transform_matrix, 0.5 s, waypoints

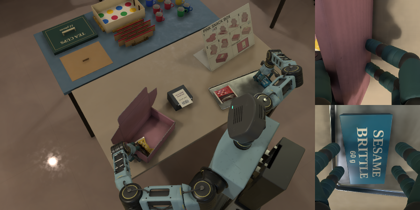R 156 -734 790, 0 0 -100, 35 94 0, 70, tips 19 -43 131, 19 43 131, -19 43 131, -19 -43 131. L 515 159 787, 1 -36 -93, -1 93 -36, 4, tips 18 4 128, 19 -17 129, -19 -17 129, -19 3 127. Base. Camera 43 522 2224, 33 -41 -85, -81 -59 -2
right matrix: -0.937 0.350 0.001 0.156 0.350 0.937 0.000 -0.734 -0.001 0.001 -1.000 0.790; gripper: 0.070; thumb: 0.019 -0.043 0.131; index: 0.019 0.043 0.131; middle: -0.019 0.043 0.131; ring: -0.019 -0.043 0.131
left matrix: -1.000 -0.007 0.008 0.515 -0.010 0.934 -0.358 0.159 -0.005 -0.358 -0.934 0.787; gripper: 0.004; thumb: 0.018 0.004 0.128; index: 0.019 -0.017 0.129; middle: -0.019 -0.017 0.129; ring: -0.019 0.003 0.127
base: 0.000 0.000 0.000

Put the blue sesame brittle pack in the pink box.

right matrix: -0.937 0.350 0.001 0.159 0.350 0.937 0.000 -0.727 -0.001 0.001 -1.000 0.790; gripper: 0.059; thumb: 0.019 -0.037 0.131; index: 0.019 0.035 0.131; middle: -0.019 0.035 0.131; ring: -0.019 -0.035 0.131
left matrix: -1.000 -0.008 0.007 0.515 -0.010 0.932 -0.362 0.158 -0.003 -0.362 -0.932 0.785; gripper: 0.000; thumb: 0.018 -0.007 0.122; index: 0.019 0.005 0.119; middle: -0.019 0.005 0.119; ring: -0.019 -0.015 0.117
